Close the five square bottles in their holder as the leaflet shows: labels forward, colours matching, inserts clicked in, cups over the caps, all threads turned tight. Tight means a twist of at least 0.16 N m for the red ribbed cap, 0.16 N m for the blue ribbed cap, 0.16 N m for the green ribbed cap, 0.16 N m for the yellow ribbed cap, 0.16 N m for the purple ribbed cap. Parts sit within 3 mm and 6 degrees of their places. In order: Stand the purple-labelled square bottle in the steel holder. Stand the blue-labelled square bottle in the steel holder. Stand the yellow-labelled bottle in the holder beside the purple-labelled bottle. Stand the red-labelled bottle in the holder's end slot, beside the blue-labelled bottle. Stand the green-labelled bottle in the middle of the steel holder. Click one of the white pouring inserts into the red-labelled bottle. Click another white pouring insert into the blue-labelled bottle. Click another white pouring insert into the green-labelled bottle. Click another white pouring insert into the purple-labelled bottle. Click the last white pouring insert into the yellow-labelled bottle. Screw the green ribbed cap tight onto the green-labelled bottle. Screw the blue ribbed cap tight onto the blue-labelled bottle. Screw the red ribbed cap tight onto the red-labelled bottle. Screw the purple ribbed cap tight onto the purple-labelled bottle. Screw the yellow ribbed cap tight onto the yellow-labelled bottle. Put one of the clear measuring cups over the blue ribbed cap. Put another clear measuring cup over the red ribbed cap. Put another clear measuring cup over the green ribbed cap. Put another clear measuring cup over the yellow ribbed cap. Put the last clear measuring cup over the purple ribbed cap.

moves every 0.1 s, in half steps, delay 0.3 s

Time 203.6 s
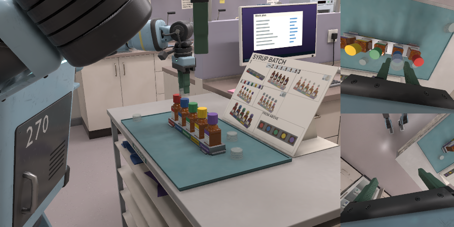C518 R510519385500600499509501600110e478498323 L508576536500600500467500594036e433530557

L500530500
L500524500
hold
L500504500
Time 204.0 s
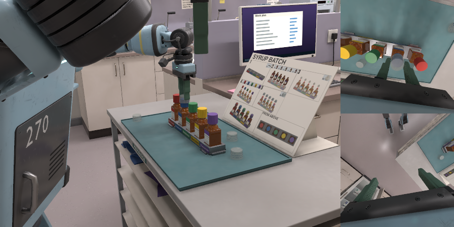C518 R510519385500600499509501600110e478498323 L508583536500600500467500594036e433531557

hold
hold
L500502500500500500515
hold
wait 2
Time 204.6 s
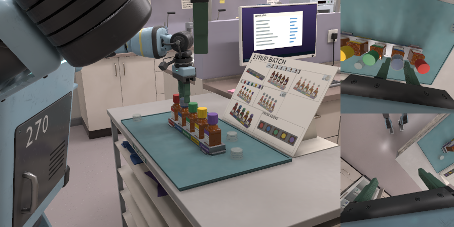C518 R510519385500600499509500600110e478498323 L508584536500600500467500594037e433531557

L500490500500500500504
L500474500
L488458508
L467446522500498500500
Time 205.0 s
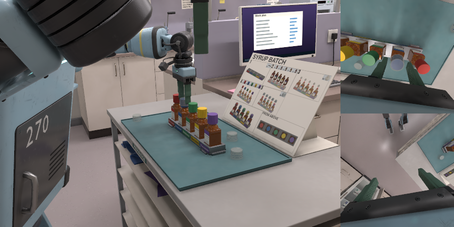C518 R510519385500600499509501600110e478498323 L507584536500600500467500594056e433531557

L441452542500494500500
L417476559500490500500e409490507
L403496569500486500500e397496503
L400502572498484501500e395494495
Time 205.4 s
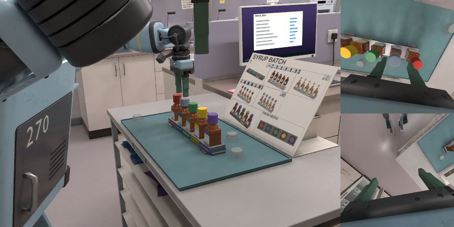C518 R510519385500600499509500600110e478498323 L503575540500600500466500594056e425529558

L400504572500486500500e392488487
L400514570501486502500e401490481
L405526567501484502500e410494478
L412548563501484502500e423498476
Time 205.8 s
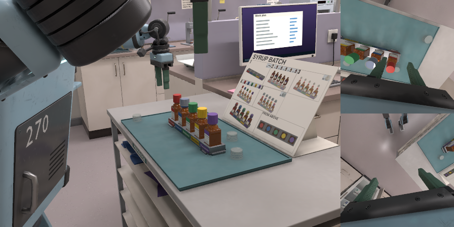C518 R510518385500600500509500600110e478498323 L482574554501600500456501590056e402527557

L429572551500486500500e442502479
L454592534500490500500e467506487
L476586517e488508495
L491562507e500506500
